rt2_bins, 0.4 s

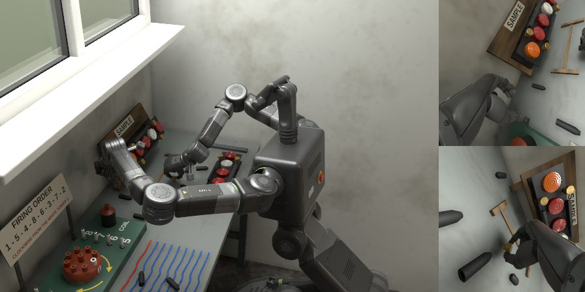R 534 -9 29, 22 -40 -89, 92 40 5, 10, tips 15 28 124, 16 62 125, 6 44 65, -10 41 58, -22 41 52. L 616 275 152, 0 0 -100, -86 50 0, 35, tips 14 -22 124, 24 -72 126, 6 -72 125, -10 -40 66, -22 -39 59. Base. Camera -370 1334 1132, 39 -77 -51, -88 -47 2

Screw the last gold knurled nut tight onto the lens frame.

0 128 129 127 75 112 133 255 128 128 128 128 128 128 128 128 128 128 128 128 128 128 128 128 128 128 128 128 128 161 128 128 128 128 128 128 128 128 128 128 128 128 128 128 128 128 128 128
